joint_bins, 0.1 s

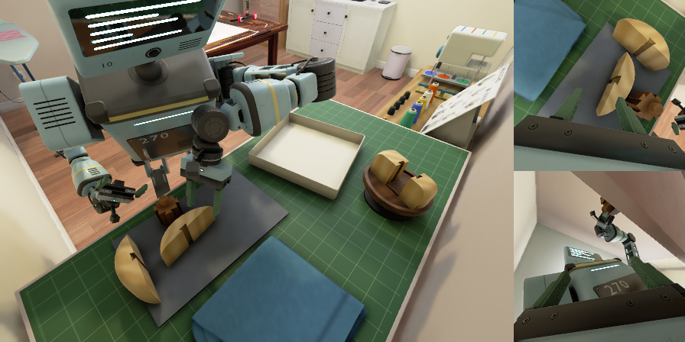R joints -23 22 -5 122 -16 76 -32, 186 -183 834, 44 57 69, 4 75 -66, 110. L joints 142 29 -96 118 -89 67 43, 468 18 941, 27 -30 -91, -75 -66 0, 62. Torso joints 316. Base. Camera 841 -10 1416, -64 30 -71, 43 90 -1

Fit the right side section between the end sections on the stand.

128 128 128 128 128 128 128 255 124 119 130 122 129 126 118 143 128 128 128 128
